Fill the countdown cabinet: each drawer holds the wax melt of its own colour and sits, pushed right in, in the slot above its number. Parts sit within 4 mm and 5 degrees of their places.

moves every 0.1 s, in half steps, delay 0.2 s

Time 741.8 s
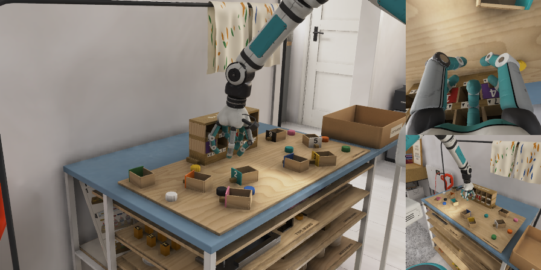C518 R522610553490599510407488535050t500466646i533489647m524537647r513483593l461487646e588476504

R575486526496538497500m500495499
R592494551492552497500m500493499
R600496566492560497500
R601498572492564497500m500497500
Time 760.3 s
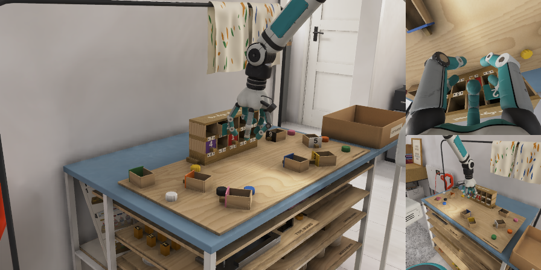C518 R536597557490599510413487548049t500465646i533490646m525533647r513483593l461487647e599465502

R495498509
R493500509
R490498511
R490498511
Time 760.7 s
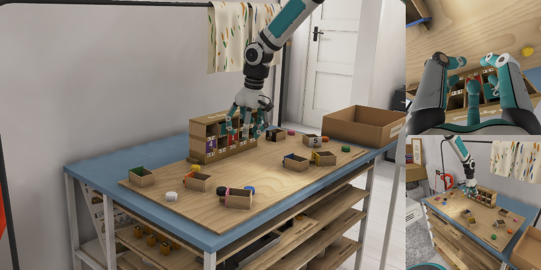C518 R535597559490599509413487548049t500465646i533490646m525533647r513483593l461487647e598466503

R492498511
R492498511
R493498509
R495498505
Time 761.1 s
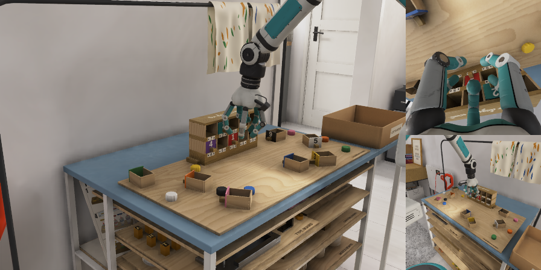C518 R532597561490599510413487548049t500465646i533490646m525533647r513483593l461487647e597468505

hold
Rm499503500
Rm498505500
Rm498507500
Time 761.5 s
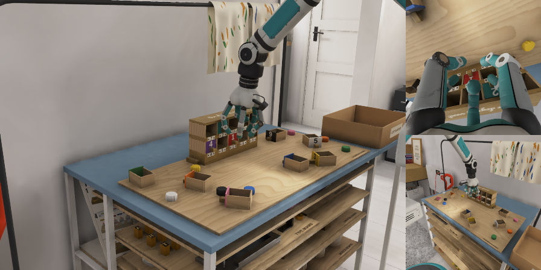C518 R531597562490599509413487548048t500465646i533490646m524531646r513483593l461487647e596469505

R504498499m499509501
R519496491500498500500m500509501
R538494489498494500500m501509502
R558500518494482499500m502501501
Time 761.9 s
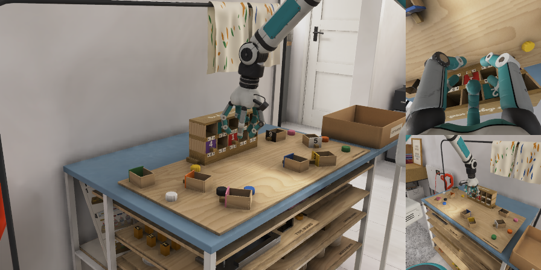C518 R532597562490599510413487547049t500465646i533490646m523535646r513483593l461487647e596469505

R573506554492468501500m501495500
R582512582488458500500m500493499
R586514592488452500500
R588516597488450500500
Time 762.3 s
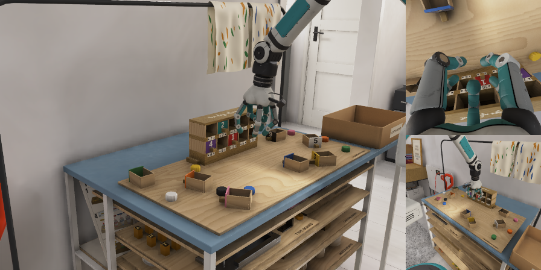C518 R545597568489599503406488532051t500465646i533490646m524537648r513483593l461487647e602467508

R588516595488450498500
R588516595488452496500m500499500
R584514594489452494500
R565512589491454493500
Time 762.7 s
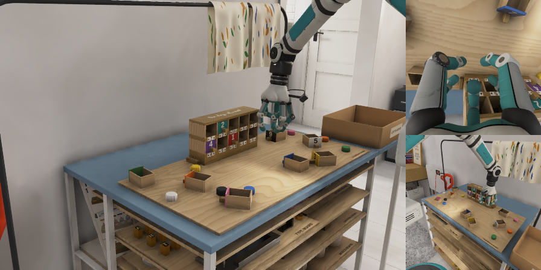C518 R563601589491599489401490496049t500465646i533490646m524534647r513483593l461487647e609476523

R540510580493458493500
R510506558495468495500
R489502537496480497500
R486498516498490498500
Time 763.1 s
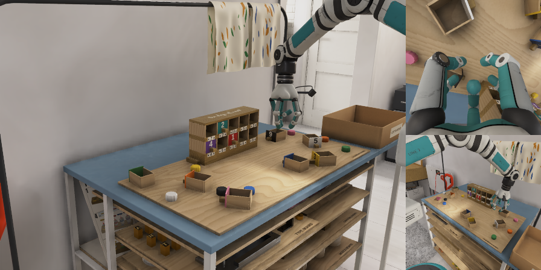C518 R575604608500598480407493465049t500465646i533490646m524533647r513483593l461487647e612493537

hold
hold
R500496498502500500500
R500500498
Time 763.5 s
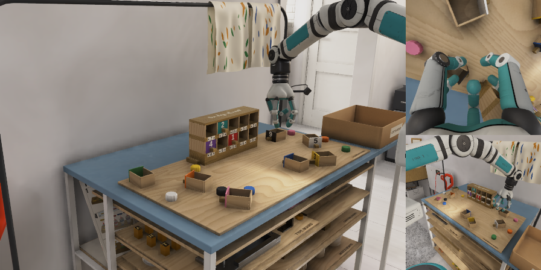C518 R573604612503598478409493459049t500465646i533490646m524533647r513483593l461487647e610502540

R499518496
R499538496
R501544496
R503538492
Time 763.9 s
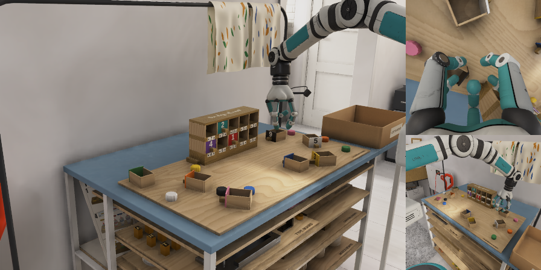C518 R573607611503598479409494459049t500465646i533490646m524533647r513483593l461487647e610502540

R506522487
R511506477
R517496466
R522496455
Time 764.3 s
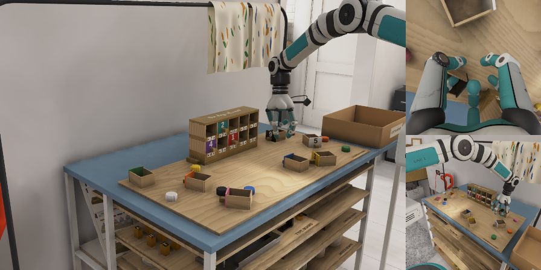C518 R574614609503598479409494459049t500465646i533490646m524533647r513483593l461487647e610504540

R525498447
R527498447
R525496451
R522496457
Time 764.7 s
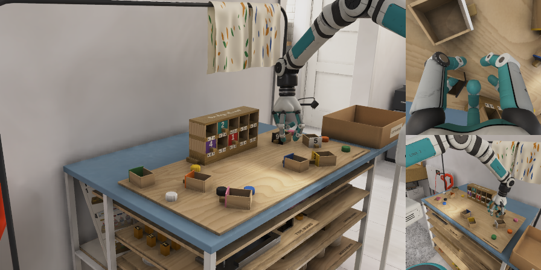C518 R579614600503598479409494459049t500465646i533490646m524533647r513483593l461487647e611495537

R516496468
R511494479
R503478490
R500462500
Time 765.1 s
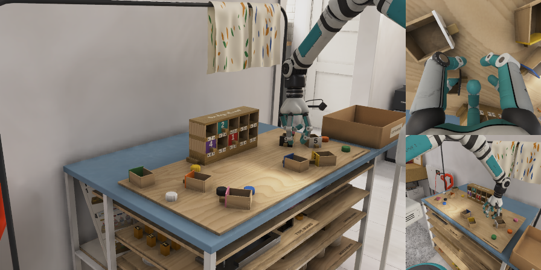C518 R583614592503598479409494459049t500465646i533490646m524533647r513483593l461487647e613487534

R500454502
R500456500
R500472498
hold
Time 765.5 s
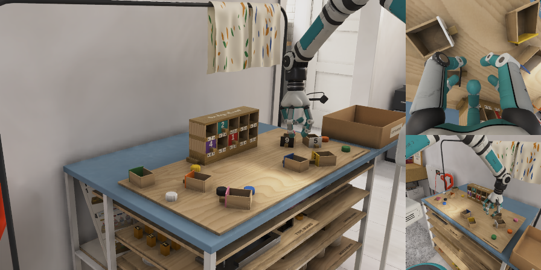C518 R583606592503598479409494459049t500465646i533490646m524533647r513483593l461487647e614483532

hold
hold
hold
R500496498
R501496496
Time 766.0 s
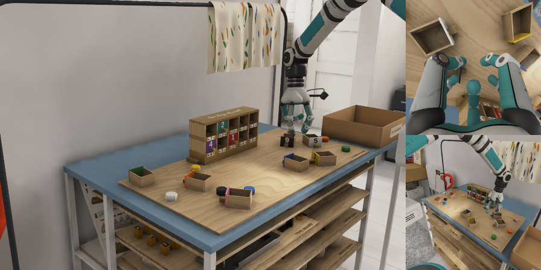C518 R583604592503598479409494459049t500465646i533490646m524533647r513483593l461487647e614481531

R501498496
hold
hold
R500498498
R501498506502504500500
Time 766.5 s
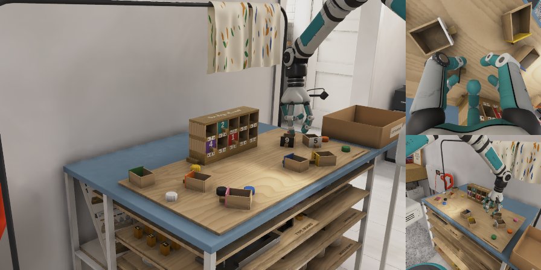C518 R583604591503598479409494459049t500465646i533490646m524533647r513483593l461487647e614481530

R505500521504514501500
R510500542506524501500
R514500562508534499500
R518502579510544499500
R520504593512554498500
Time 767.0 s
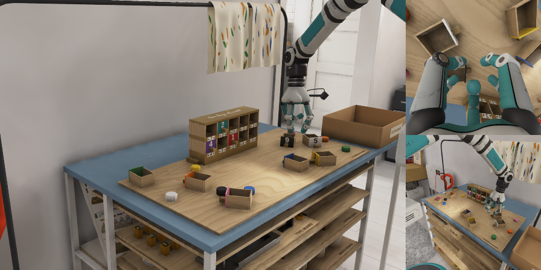C518 R584604596501598481406494468049t500465646i533490646m524533647r513483593l461487647e615483532

R521504602515560496500
R520504604515560496500
R517504595513554494500
R515502581511546493500
